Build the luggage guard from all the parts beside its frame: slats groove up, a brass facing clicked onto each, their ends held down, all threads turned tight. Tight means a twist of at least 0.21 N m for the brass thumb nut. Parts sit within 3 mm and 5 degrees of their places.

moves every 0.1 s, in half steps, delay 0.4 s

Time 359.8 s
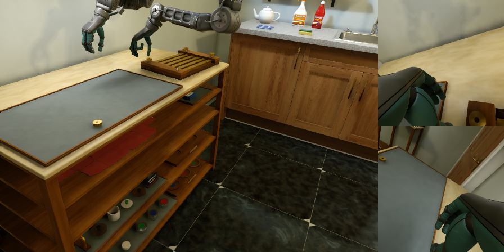C530 R399574550500600500438500421026t515527624i524567625m506567625r490540566e437528658 L442588592505600503600495506042t515482624i524425625m506425625r490460566e537536537

hold
hold
L497500478500496500500
L495502454500494500500
L492502420498488500500
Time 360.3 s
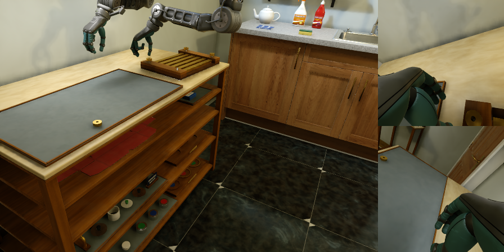C530 R400574551500600500438500421026t515527624i524567625m506567625r490540566e438528658 L443588593505600503600495506042t515482624i524425625m506425625r490460566e537536537

L490504398498486500500
L488504386498484500500e518490447
L488504382498482500500e516488447
L486502383498482502500e515488451
L488504384500482500500e513488455
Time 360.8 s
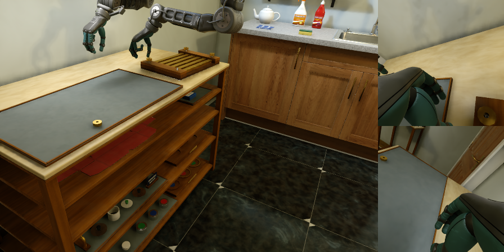C530 R400574551500600500438500421026t515527624i524567625m506567625r490540566e437528658 L442588585505600503599495510042t515482624i524425625m506425625r490460566e539535534

L488506384500482500500e512486458
L488506382498482500500e508486460
L486504383498482500500e506486463
L488504384498482500500e505486465
L486504385498484502500e501484465
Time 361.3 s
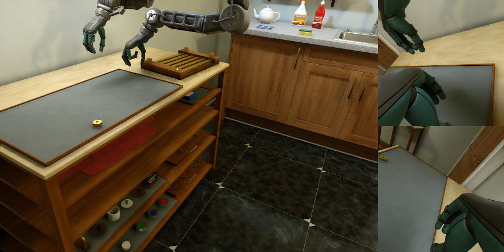C530 R400574551500600500438500421026t515527624i524567625m506567625r490540566e437528658 L439589555504600503597496526042t515482624i524425625m506425625r490460566e543533521

L488504384498484502500e499484466
L488502384498482500500e493484469
L488504384498482500500
L486504385498482500500
L488504382498482500500
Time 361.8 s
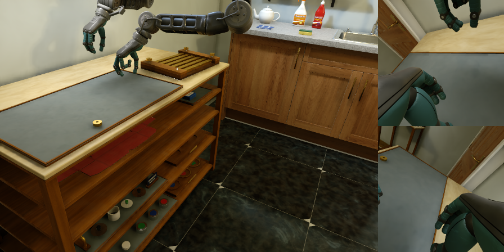C530 R400574551500600500438500421026t515527624i524567625m506567625r490540566e437528658 L435590525503600503591497540042t515482624i524425625m506425625r490460566e545529511

L488504384498482500500
L488504384498484502500
L486502385498484502500e472480474
L488502384498482500500e465478473
L486502385498482500500e458478476
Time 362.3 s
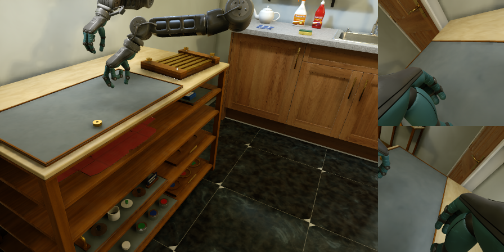C530 R400574551500600500438500421026t515527624i524567625m506567625r490540566e438528658 L432591494502600502584497554042t515482624i524425625m506425625r490460566e542525504

L488506384498482500500e453478481
L488508386498484500500e447476486
L490514396496484501500e442474491
L492528433
L497538468498496502500
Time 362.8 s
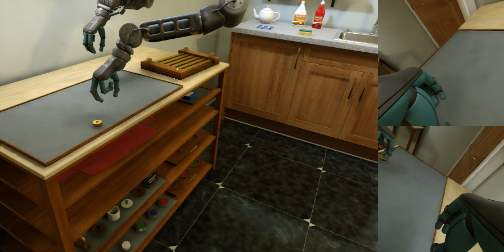C530 R400574551500600500438500421026t515527624i524567625m506567625r490540566e438528658 L429592464501600501575498567042t515482624i524425625m506425625r490460566e534520497

L501530494
hold
hold
L500500500
L498502502
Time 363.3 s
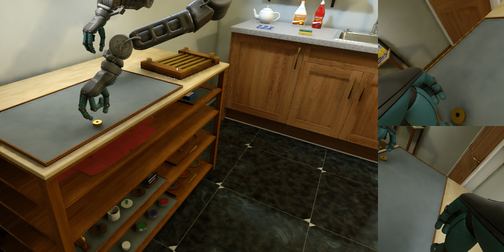C530 R400574551500600500438500421026t515527624i524567625m506567625r490540566e437528658 L427597443500600500567500574042t515482624i524425625m506425625r490460566e520515496

L493508507
L488516514500498500500
L488524516
L492528513
L497526507
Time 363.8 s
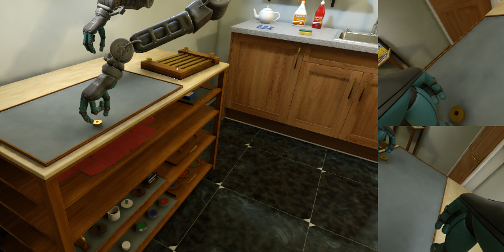C530 R400574551500600500438500421026t515527624i524567625m506567625r490540566e437528658 L427599443500600500567500574042t515482624i524425625m506425625r490460566e519515497

L498520502
L500512500
hold
hold
hold
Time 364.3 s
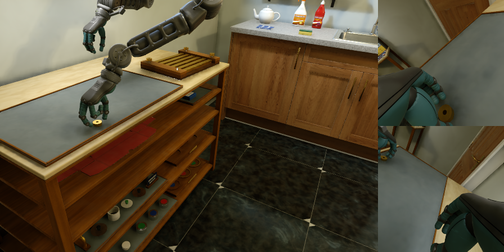C530 R400574551500600500438500421026t515527624i524567625m506567625r490540566e437528658 L424604446500600500566500575042t515482624i524425625m506425625r490460566e514515500

Lt500495500i500505500m500505500
hold
Lt500495500i500505500m500505500
Lt500496500i500505500m500505500
Lt500496500i500505500m500505500
Lt500496500i500505500m500505500
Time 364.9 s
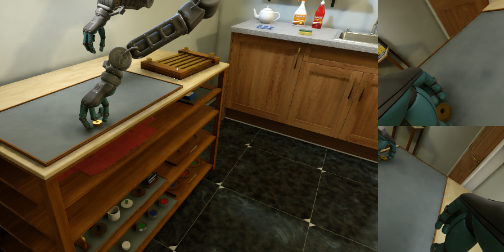C530 R400574551500600500438500421026t515527624i524567625m506567625r490540566e437528658 L424606446500600500566500575040t515481624i524426625m506426625r490460566e512515501

Lt500496500i500505500m500505500
Lt499500500i500501500m500505500
Lt500496499i499502499m500501499
Lt501489497i499504498m500503498r500500498
Lt501483495i499507498m500505497r500500497
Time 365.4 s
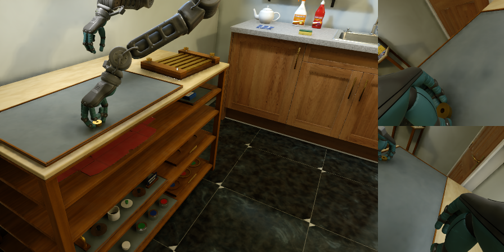C530 R400574551500600500438500421026t515527624i524567625m506567625r490540566e437528658 L424606446500600500566500575025t515475624i524434625m506434625r490460566e512515501

Lt501488497i499506499m500505498r500500497
L498498500r500500497
L498484500t501489497i499507498m500506498r500500497
L498466500t501488497r500500497
L502436500r500500497
L505414507t501487497i499507498r500499497
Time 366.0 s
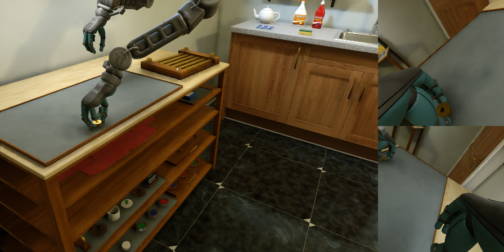C530 R400574551500600500438500421026t515527624i524567625m506567625r490540566e437528658 L425606446500600500566500575022t515472624i524435625m506436625r490460563e512515501

L518420536t501485496i499508498m500507497e576510478
L533444570t502484496i499509498r500499498e582518491
L543472595r500499498e580524508
L548490602e574526519
L549500604r499498499
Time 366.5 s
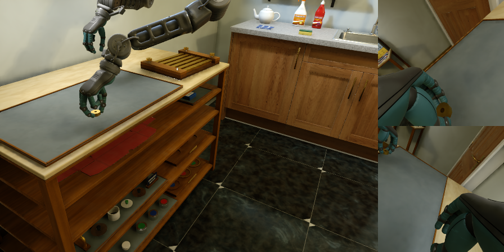C530 R400574551500600500438500421026t515527624i524567625m506567625r490540566e437528658 L425594447500600500566501575022t515473624i524435625m506436625r490459558e521516497

L551502603
L551500603
L551500603
L549500604e549514529
L548500602e547510527
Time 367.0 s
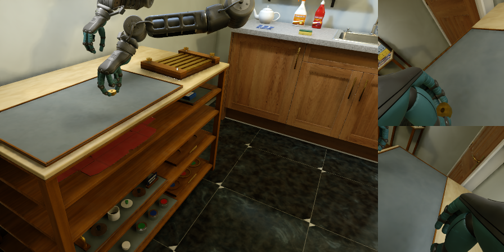C530 R400574551500600500438500421026t515527624i524567625m506567625r490540566e437528658 L435586469500600499566501575021t515472624i524436626m506436625r490457556e542522499

L548500602e543510532
L551500603
L549500604
L548500602
L550500601e536506537
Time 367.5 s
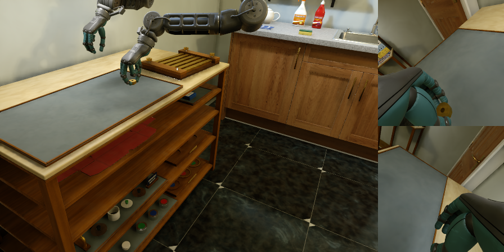C530 R400574551500600500438500421026t515527624i524567625m506567625r490540566e437528658 L448586495500600499566501575021t515472624i524436626m506436625r489456555e556526507

L550500601
L550498601
L549498604502500500500
L549500604e527502544
L550500601e525500543
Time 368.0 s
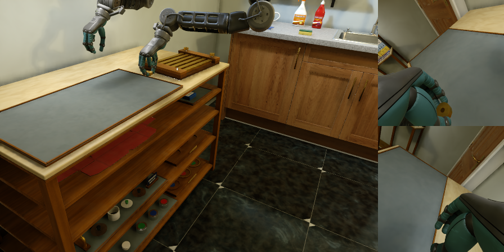C530 R400574551500600500438500421026t515527624i524567625m506567625r490540566e437528658 L461586522500600500566500575021t515472624i524436626m506436625r489456555e567528518

L550498601e523500545
L549498604e522500549
L549500604e520500552
L546502598e518498550
L536510573
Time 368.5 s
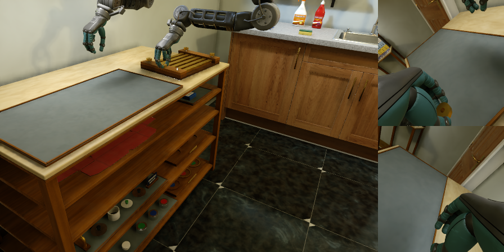C530 R400574551500600500438500421026t515527624i524567625m506567625r490540566e437528658 L474586548500600500566500575021t515472624i524436626m506436625r489456555e574529529

L521518543
L509516517
hold
hold
L500500500
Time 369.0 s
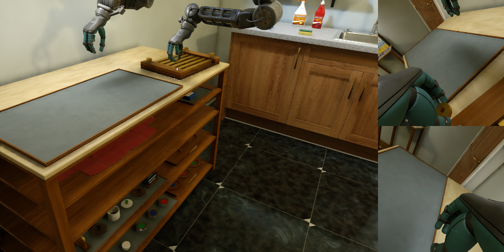C530 R400574551500600500438500421026t515527624i524567625m506567625r490540566e437528658 L486587573500600500566500575021t515472624i524436626m506436625r489456555e579529542

L500502500
L504512497503502504500
L506524497505502507500t503484496i498509497
L505530495505502507500
L502528498
L500522500
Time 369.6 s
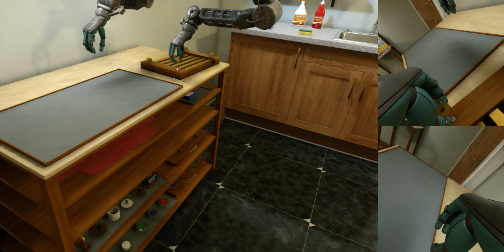C530 R400574551500600500438500421026t515527624i524567625m506567625r490540566e437528658 L487589575500600500566500575021t515472624i524436626m506436625r489456555e579529543

L500516502
L500512500
L500512500
hold
hold
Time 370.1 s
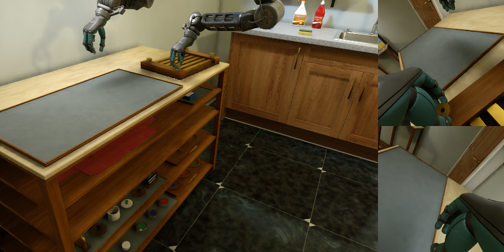C530 R400574551500600500438500421026t515527624i524567625m506567625r490540566e437528658 L487596575496600503567500574021t516472624i523435625m506437625r489456555e580528541

hold
Lt500492498i500505499m500503499
Lt500501500i500501500m500501500
Lt500502500i500498500m500498500
Lt500503500i499496500m500495500
L500502500t500508500i500489500m500488500r500501502
Lt499508500i500491500m500490501r501503506
Lt499504500r501503506
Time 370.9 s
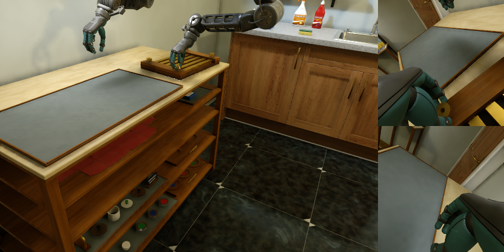C530 R400574551500600500438500421026t515527624i524567625m506567625r490540566e437528658 L487597575496600503567500574022t516474624i524436625m506437624r489456555e580528541

Lr500502506
Lr500500505
hold
L500490500r500500502
L500474500
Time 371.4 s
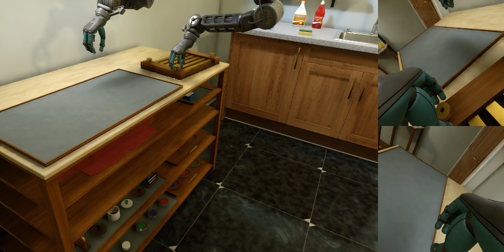C530 R400574551500600500438500421026t515527624i524567625m506567625r490540566e437528658 L487598575496600503567500574042t516482625i524425625m506426625r490459561e580528541

L500460500e505496493
L500456500e505496493
L500466500e505498495
L500482500
L500496500
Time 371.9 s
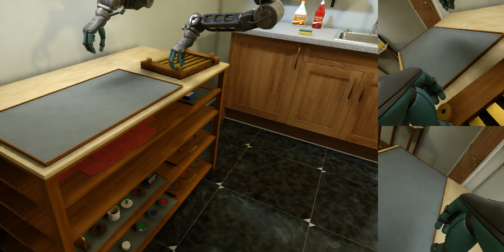C530 R400574551500600500438500421026t515527624i524567625m506567625r490540566e437528658 L487595575496600503567500574042t515482625i523425625m506425625r490460566e580528541

hold
hold
hold
hold
B500500497
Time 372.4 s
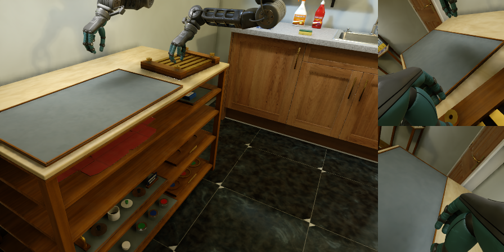C530 R400574551500600500438500421026t515527624i524567625m506567625r490540566e437528658 L487588575496600503567500574042t515482625i523425625m506425625r490460566e581528540

B500500492
B500500485
B500500479
B500500473
B500500467
B500500461
B500500455
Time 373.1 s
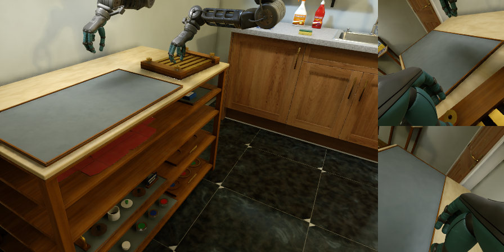C530 R399574553500600500436500423026t515527624i524567625m506567625r490540566e439528659 L487588575496600503569500572042t515482625i523425625m506425625r490460566e580528538

B500500450
B500500444
B500500440
B500500435
B500500431
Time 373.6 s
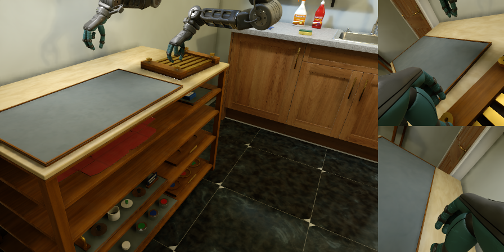C530 R395574567500600500427500431026t515527624i524567625m506567625r490540566e448528667 L485588577497600504577500563042t515482625i523425625m506425625r490460566e573528529

B500500427
B500500424
B500500420
B500500417
B500500415
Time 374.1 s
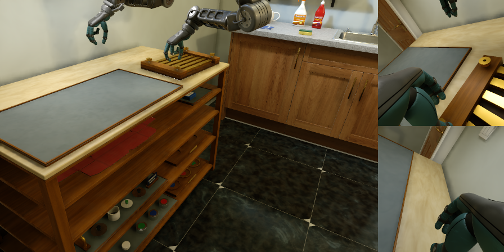C530 R392574591500600500414500449026t515527624i524567625m506567625r490540566e466528677 L482588581497600504590500545042t515482625i523425625m506425625r490460566e557528515

B500500414
B500500412
B500500411
B500500410
B500500410
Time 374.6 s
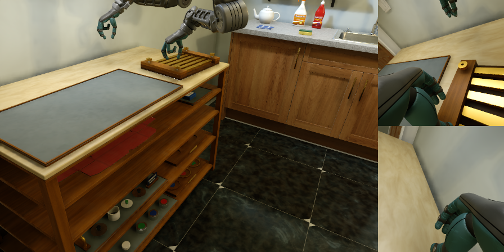C530 R396574622500600499403500476026t515527624i524567625m506567625r490540566e491528684 L480589587499600505599501517042t515482625i523425625m506425625r490460566e533528502

B500500410
B500500411
B500500412
B500500414
B500500416
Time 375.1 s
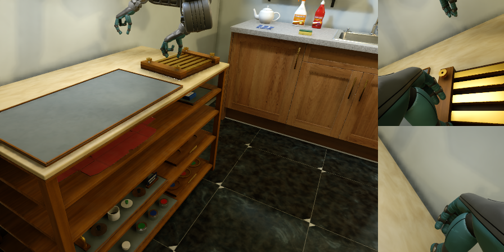C530 R411574654500600499400500508026t515527624i524567625m506567625r490540566e521528682 L480589595500600505599501485042t515482625i523425625m506425625r490460566e503528497

B500500418
B500500421
B500500424
B500500428
B500500432
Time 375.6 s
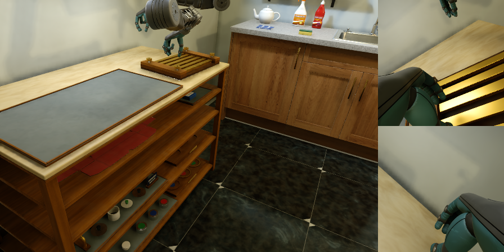C530 R435574679500600499408500538026t515527624i524567625m506567625r490540566e548528672 L482589601502600505589501455042t515482625i523425625m506425625r490460566e473528502

B500500437
B500500441
B500500446
B500500451
B500500457
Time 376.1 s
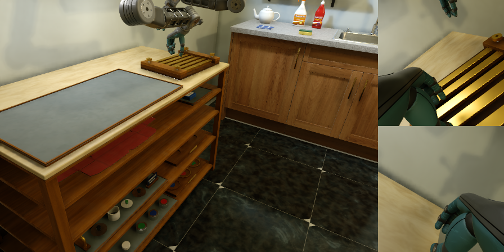C530 R461574694500600500421500562026t515527624i524567625m506567625r490540566e568528657 L485589606503600504574500433042t515482625i523425625m506425625r490460566e450528513

B500500463
B500500469
B500500474
B500500480
B500500487
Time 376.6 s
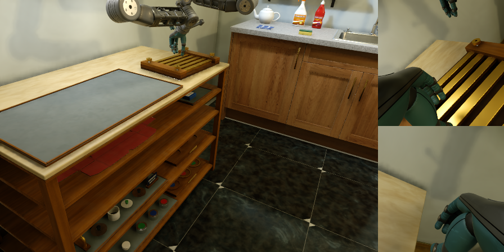C530 R481574700500600500434500575026t515527624i524567625m506567625r490540566e579528643 L488588609504600503560500420042t515482625i523425625m506425625r490460566e436528524

B500500494
hold
hold
Rt500493500i500508500m500507500 L484500499500514500500
R500498500500498500500t500492500m500508500 L465500495500534502500
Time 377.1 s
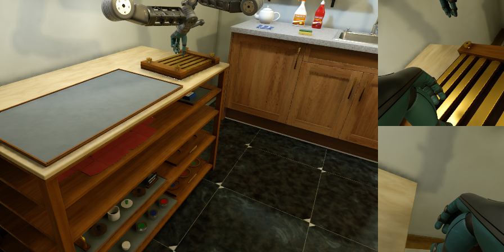C530 R490574701500600500441500581026t515527624i524567625m506567625r490540566e583528636 L489588611504600503553500415042t515482625i523425625m506425625r490460566e431528530

R503500493500484500500 L434502492500560502500
R510504488500464500500 L411504490500582502500
R521508479500436500500i500501500 L397504488500596502500e332404516
R528508471500416500500 L395504486500598502500e346390526
R532508469500410500500 L405502488500590502500
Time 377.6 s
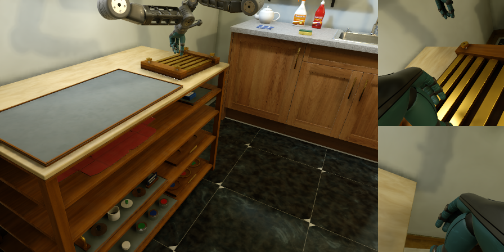C530 R490574701500600500441500581037t515521624i524573626m506573625r490540566e583528636 L486588610504600503543501410042t515482625i523425625m506425625r490460566e424526529

R528506471500414500500 L415502489498582502500
R526508472500416500500 L428502491500568502500e436428528
R528508471498410500500 L443500495500552500500e454444527
R531510467498406500500e487424601 L465502493500534500500
R531510467500402500500e477456572 L480500499500518500500
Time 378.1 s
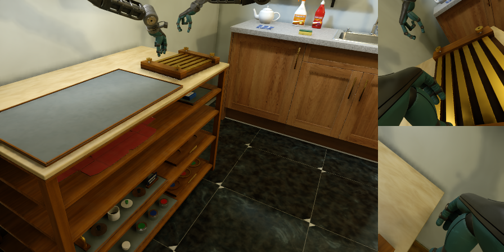C530 R495576695501600500407500536042t515519624i524575626m506575625r490540566e601512657 L462589607501600500466501406042t515482625i523425625m506425625r490460566e388503533

R533510465500398500500
R532510457498394498500
R532510457498394498500
R530510459498394498500
R532512459498392498500
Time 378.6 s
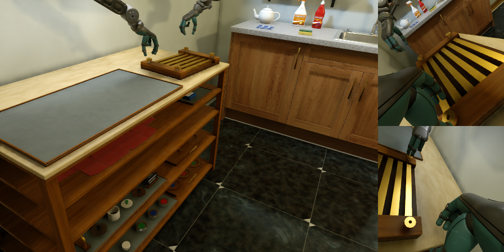C530 R503578687501600501410501457042t515519624i524575626m506575625r490540566e602492683 L450589606500600501431501427042t515482625i523425625m506425625r490460566e377490539

R530512461500394498500
R530510461500394498500
R532510461502394498500
R532512459502394498500
R532512459502394498500
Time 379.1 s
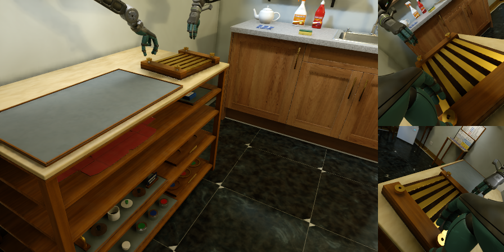C530 R512581676500600500481500402042t515519624i524575626m506575625r490540566e593499687 L449589606500600500431500428042t515482625i523425625m506425625r490460566e376490540

R532510459500392498500
R532510461502394498500
R532510461502394498500
R532512461502394498500
R530512461502396498500
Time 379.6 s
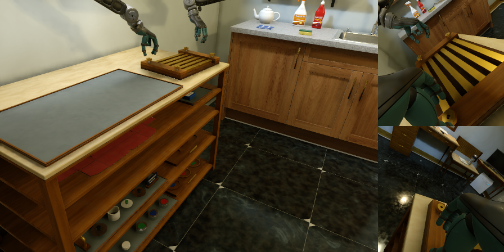C530 R520584666499600500567501426042t515519624i524575626m506575625r490540566e583506689 L449589606500600500431500428042t515482625i523425625m506425625r490460566e376490540

R532510461502396498500
R533510463502400498500
R527508467500412498500e479500511
R522508470500424500500e452492530
R518508475500434500500e428488542
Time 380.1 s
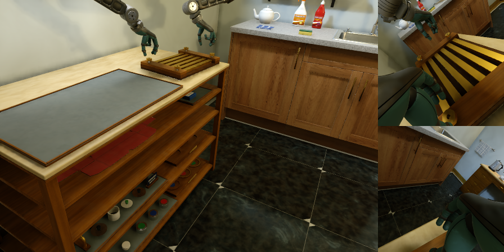C530 R529587656500600500599500512042t515519624i524575626m506575625r490540566e577510689 L449589606500600500431500428042t515482625i523425625m506425625r490460566e376490540

R517506481500446500500e425490536
R514504488500462498500e443494521
R509502493500480498500e471498509
Re490500502
hold
